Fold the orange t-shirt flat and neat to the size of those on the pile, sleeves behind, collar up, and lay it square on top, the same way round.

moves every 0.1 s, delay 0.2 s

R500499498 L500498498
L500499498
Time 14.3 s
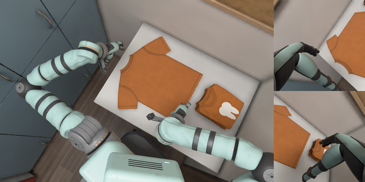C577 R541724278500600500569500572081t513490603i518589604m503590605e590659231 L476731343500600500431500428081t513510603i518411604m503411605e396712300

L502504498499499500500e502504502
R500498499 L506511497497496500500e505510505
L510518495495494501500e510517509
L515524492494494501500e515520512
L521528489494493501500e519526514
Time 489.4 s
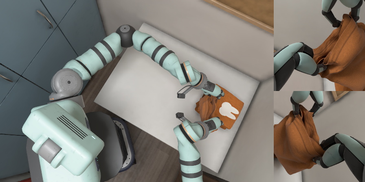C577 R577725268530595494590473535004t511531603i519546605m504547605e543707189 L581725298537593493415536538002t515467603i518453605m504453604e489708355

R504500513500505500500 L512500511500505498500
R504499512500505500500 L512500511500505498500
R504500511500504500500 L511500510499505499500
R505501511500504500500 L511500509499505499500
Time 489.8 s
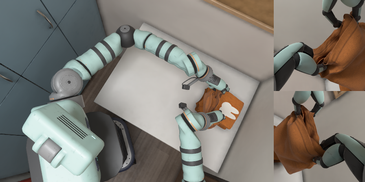C577 R579726274529595491593474528004t511531603i519546605m504547605e543706198 L587726303538592489419539544002t515467603i518453605m504453604e489709354

R505500510500505500500 L511500508499505498500
R503500510499504500500 L510500508499505498500
R503501509499504500500 L510501508499505499500
R503501508500504500500 L510501507499505499500
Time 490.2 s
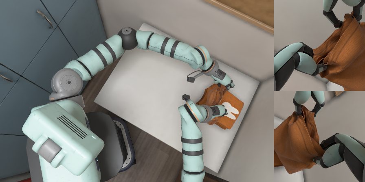C577 R582727279528595488594475522004t510531603i519546605m504547605e542706205 L593727307539591484424542550002t515467603i518453605m504453604e491710352

R503500508500504500500 L509501506499504498500
R503501507500504499500 L508501505499504498500
R503501506500503499500i498489496 L508501504499504499500
R503500506500503500500 L508500504499503499500
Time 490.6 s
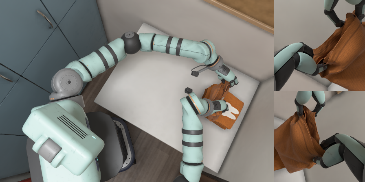C577 R584728283527595486596475516004t510531603i519546605m504547605e540705212 L598728310539590479428544554002t515467603i518453605m504453604e494712348

R503500505500503500500 L507500503499503499500
R501501505500502500500i498488495 L505500502499503499500
R501500504500502500500 L504500502500502499500
R501500503500502500500 L504500502500502499500
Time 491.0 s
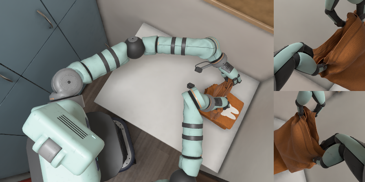C577 R585729286526595484596475512004t510530603i518546605m504547605e539704216 L601729312539589475432546557002t515467603i518453605m504453604e498712343

hold
R499498499m500494497
R499498499500500500500
hold
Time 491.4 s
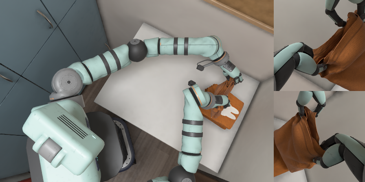C577 R586730287526595483596475511004t510530603i518546605m504547605e538704218 L603730313539588474433547558002t516467603i518453605m504453604e499712341

Rt505517494
R498498498
hold
L498498497
hold
L499498497
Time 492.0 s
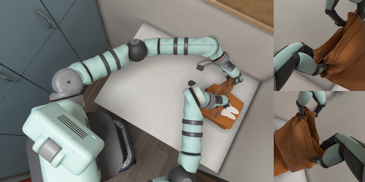C577 R586730287526595483596476511004t510530604i518546605m504547605e538704218 L603730313539588474433547558002t516467603i518453605m504453604e499712341

hold
hold
hold
hold
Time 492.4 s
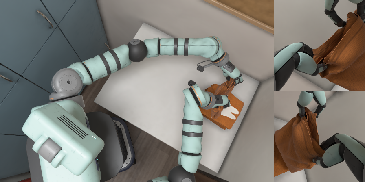C577 R586730287526595483596476511004t510530604i518546605m504547605e538704218 L603730312539588475433547558002t516467603i518453605m504453604e499712340

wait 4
B503497500
B512488500
B523477500
B531468500
B536463499
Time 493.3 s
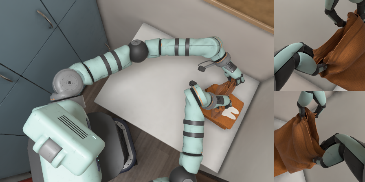C577 R590729285527595483596475511004t510530604i518546605m504547605e544704215 L607729310540588474433547558002t516467603i518453605m504453604e506712336

B537462499
B534466500
B526474500
B516485500
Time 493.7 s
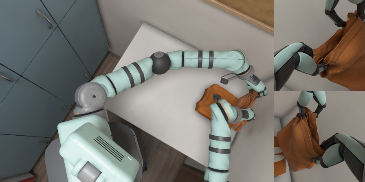C577 R614730271525595484597476510004t510530604i518546605m504547605e564704204 L631730297539589475433546558002t516467603i518453605m504453604e526712326

L491495503
hold
hold
hold
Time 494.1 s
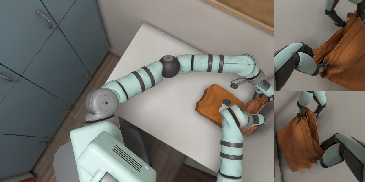C577 R617729270526595483596475510004t510530604i518546605m504547605e569704201 L634729295539588475433547558002t516467603i518453605m504453604e530712324

hold
hold
hold
L497497500
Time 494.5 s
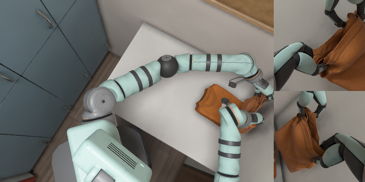C577 R617730269526595483596476510004t510530604i518546605m504547605e569704201 L634730295539588474433546558002t516467603i518453605m504453604e530712323

hold
hold
hold
hold
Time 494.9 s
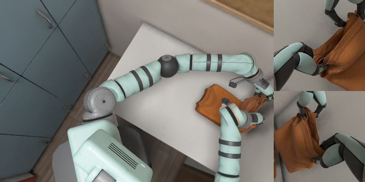C577 R617729270526595483596475510004t510530604i518546605m504547605e569704201 L634729295540588474433547558002t516467603i518453605m504453604e530712323

hold
hold
hold
hold
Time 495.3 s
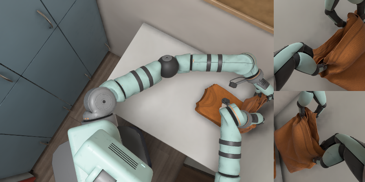C577 R617730270526595483596476510004t510530604i518546605m504547605e569704201 L634730295539588474433547558002t516467603i518453605m504453604e530712323

hold
hold
hold
hold
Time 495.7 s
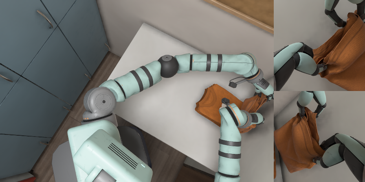C577 R617730270526595483596476510004t510530604i518546605m504547605e569704201 L634730295539588474433547558002t516467603i518453605m504453604e530712323

hold
hold
hold
hold
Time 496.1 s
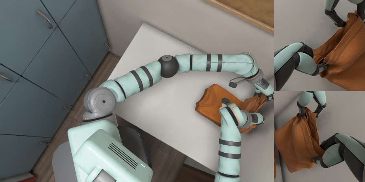C577 R617730270526595483596476510004t510530604i518546605m504547605e569704201 L634730295539588474433547558002t516467603i518453605m504453604e530712323

hold
R498499499501501500500 L498499499500501500500
R498500499501503500500 L498500499500502499500
R497501499501504501500 L498501499500502498500
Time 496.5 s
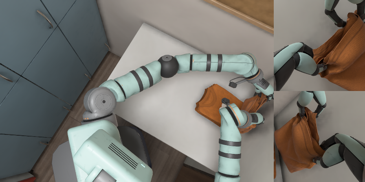C577 R617730270526595484596476510004t510530604i518546605m504547605e569704201 L634730295539588474434547558002t516467603i518453605m504454604e530712323

R497502500501504501500 L497502499500502498500
R497502500502504501500 L497502499500503499500
R496502500502505501500 L498502499499503499500
R496503499502505501500 L498502498499503498500
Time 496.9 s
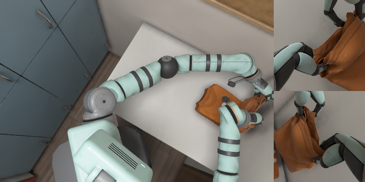C577 R616731270523596484597477503004t510530604i518546605m504547605e568705203 L633731296540587472437548561002t516467603i518453605m504453604e530713323

R497503499502506501500 L497503498500503498500
R497503500502506501500 L497503499500504498500
R496502500502505501500 L497502500500504498500
R496502500502505501500 L497502499500503498500
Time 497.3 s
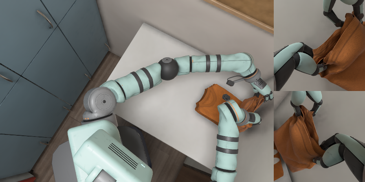C577 R615733271520597485597479494004t510530604i518545605m504547605e566706206 L633733296541586469442551563002t516467603i518453605m504453604e531715321

R496503500502505501500 L497502499500503498500
R496502500502505501500 L498502499500503499500
R497501499502505501500 L498502499499503499500
R498501498501504501500 L497501499
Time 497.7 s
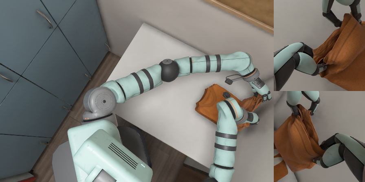C577 R614735272518597486597481486004t510530604i518545605m504547605e565707208 L633735296542585467446552566002t516467603i518453605m504453604e532715319

R497501499501503500500 L497500498500501499500
L498499499
hold
hold
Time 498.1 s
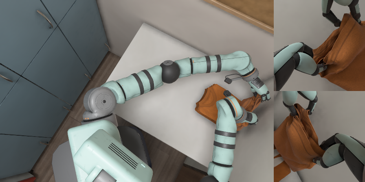C577 R613736272517598487596481482004t509530604i518545605m504547605e564708210 L633736296542584465448554567002t516467603i518453605m504453604e532715318

hold
hold
hold
hold
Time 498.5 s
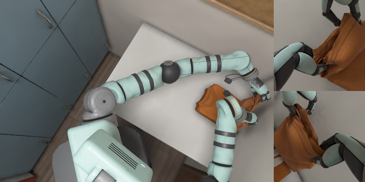C577 R613736272517598487596481482004t509530604i518545605m504547605e564708210 L633736296542584465448554567002t516467603i518453605m504453604e532715318

R499498496
hold
hold
hold
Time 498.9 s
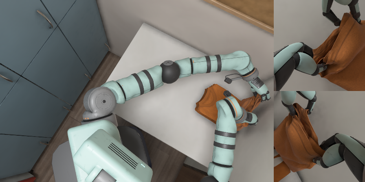C577 R613736271517598487596481482004t509530604i518545605m504547605e565708209 L633736296542584465448554567002t516467603i518453605m504453604e532715318

hold
R498498498
hold
hold
hold
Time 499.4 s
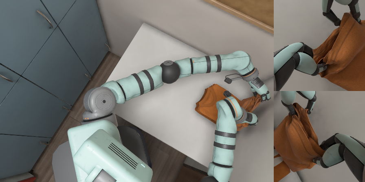C577 R613736271517598487596481482004t509530604i518545605m504547605e565708209 L633736296542584465448553567002t516467603i518453605m504453604e532715318

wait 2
R499499498 L498498497500501500500
R500500497 L499499497
R500500497 L500500497
R500500497500501501500 L501500496
R501501497 L501500495499500499500
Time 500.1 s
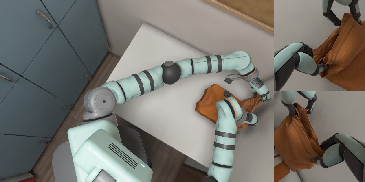C577 R614736271517598487596481482004t509530604i518545605m504547605e565708209 L633737296542584465449554567002t516467603i518453605m504453604e533714317

R501502497 L500501496
R500502497 L499501497499500500500
R499502497500501500500 L499501497
R499502498 L498502497
